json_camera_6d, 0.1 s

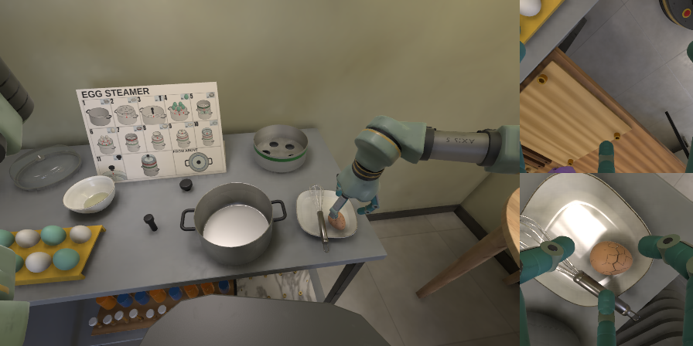R 228 87 609, 0 61 79, 16 78 -61, 64, tips 0 -40 147, 35 20 147, -35 20 146. L -576 184 316, 0 72 70, 100 5 -5, 142, tips 0 82 147, 71 -41 147, -71 -41 147. Base. Head 4 44. Camera 566, 0 -72 -70
{"right": {"position": [0.228, 0.087, 0.609], "rotation": [0.987, -0.128, 0.094, 0.159, 0.779, -0.607], "gripper": 0.064, "thumb": [0.000, -0.040, 0.147], "index": [0.035, 0.020, 0.147], "middle": [-0.035, 0.020, 0.146]}, "left": {"position": [-0.576, 0.184, 0.316], "rotation": [0.072, -0.695, 0.716, 0.997, 0.049, -0.052], "gripper": 0.142, "thumb": [0.000, 0.082, 0.147], "index": [0.071, -0.041, 0.147], "middle": [-0.071, -0.041, 0.147]}, "base": [0.000, 0.000, 0.000], "head": [0.071, 0.769]}

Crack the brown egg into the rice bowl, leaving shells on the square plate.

{"right": {"position": [0.226, 0.085, 0.608], "rotation": [0.960, -0.233, 0.154, 0.279, 0.835, -0.474], "gripper": 0.064, "thumb": [0.000, -0.040, 0.146], "index": [0.035, 0.020, 0.146], "middle": [-0.035, 0.020, 0.147]}, "left": {"position": [-0.576, 0.184, 0.316], "rotation": [0.072, -0.695, 0.715, 0.997, 0.050, -0.052], "gripper": 0.142, "thumb": [0.000, 0.082, 0.147], "index": [0.071, -0.041, 0.147], "middle": [-0.071, -0.041, 0.147]}, "base": [0.000, 0.000, 0.000], "head": [0.071, 0.769]}
